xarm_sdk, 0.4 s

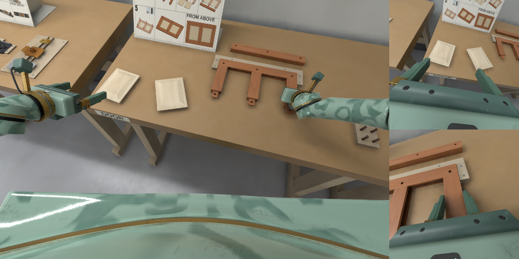R 595 -383 880, 78 -20 -59, -24 -97 0, 42. L 436 329 1053, 79 -22 -57, -27 -96 0, 110. Base. Camera 96 2 1470, 47 1 -88, 2 -100 0
right.set_servo_cartesian([594.8, -383.1, 879.8, 179.9, -53.7, -13.9])
right.set_gripper_position(321)
left.set_servo_cartesian([436.3, 329.4, 1052.7, -179.8, -54.9, -15.6])
left.set_gripper_position(850)
base.move(0.0, 0.0, 0.0)

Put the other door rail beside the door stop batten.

right.set_servo_cartesian([594.1, -383.1, 880.4, 179.9, -53.7, -13.9])
right.set_gripper_position(460)
left.set_servo_cartesian([436.7, 329.3, 1052.5, -179.8, -54.9, -15.6])
base.move(0.1, 0.1, 0.0)
